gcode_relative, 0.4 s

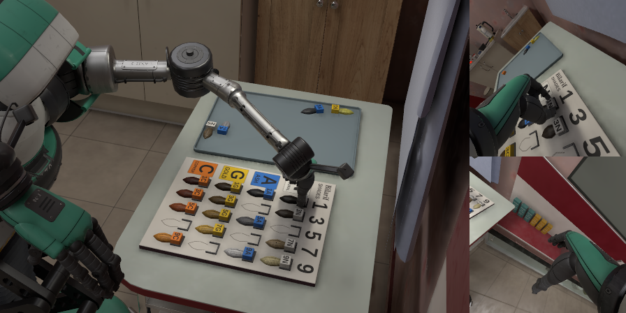R 420 -350 329, 0 0 -100, 100 0 0, 96, tips 15 -12 123, 21 106 124, 4 106 125, -13 107 122, -28 104 102. L 654 210 30, 0 3 -100, -2 -100 -3, 10, tips 15 -29 124, 15 -63 126, 7 -45 63, -10 -43 56, -22 -41 51. Base. Camera 752 -830 950, -19 76 -62, 97 26 2

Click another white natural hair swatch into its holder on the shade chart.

T2 G91 G1 X-0.1 Y0.9 Z8.0 A0.0 B0.0 C0.0 S14.3
T2 M100 (thumb) -0.4 10.1 1.3
T2 M100 (index) -1.1 -10.1 1.4
T2 M100 (ring) -0.2 1.8 0.0
